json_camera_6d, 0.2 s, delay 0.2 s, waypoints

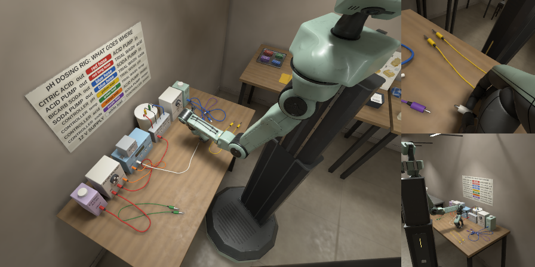R 10 20 1372, -14 36 92, 93 37 0, 0, tips 22 42 128, 25 67 130, 8 53 80, -13 49 72. Base. Camera 1976, 3 -62 -78
{"arm": {"position": [0.010, 0.020, 1.372], "rotation": [0.346, -0.854, 0.388, 0.927, 0.374, -0.002], "gripper": 0.000, "thumb": [0.022, 0.042, 0.128], "index": [0.025, 0.067, 0.130], "middle": [0.008, 0.053, 0.080], "ring": [-0.013, 0.049, 0.072]}, "base": [0.000, 0.000, 0.000]}

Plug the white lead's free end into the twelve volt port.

{"arm": {"position": [-0.079, 0.039, 1.315], "rotation": [-0.083, -0.910, 0.406, 0.907, 0.100, 0.410], "gripper": 0.000, "thumb": [0.023, 0.046, 0.127], "index": [0.025, 0.062, 0.128], "middle": [0.008, 0.054, 0.076], "ring": [-0.013, 0.050, 0.069]}, "base": [0.000, 0.000, 0.000]}
